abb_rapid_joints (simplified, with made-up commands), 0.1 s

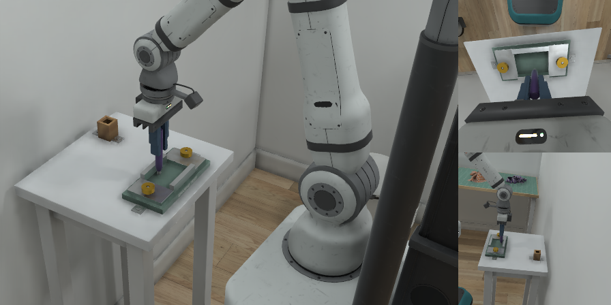R joints -2 11 126 -1 42 -4, 454 9 89, 1 -1 -100, -10 99 -1, 15. Torso joints 404. Base. Camera -211 815 803, 43 -70 -57, -83 -55 5
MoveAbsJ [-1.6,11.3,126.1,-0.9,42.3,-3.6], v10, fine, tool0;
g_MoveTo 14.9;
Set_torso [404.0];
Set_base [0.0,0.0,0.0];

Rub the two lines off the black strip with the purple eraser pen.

MoveAbsJ [-5.2,11.3,126.5,0.1,42.0,-0.8], v300, fine, tool0;
g_MoveTo 0.0;
Set_base [0.1,0.0,0.0];
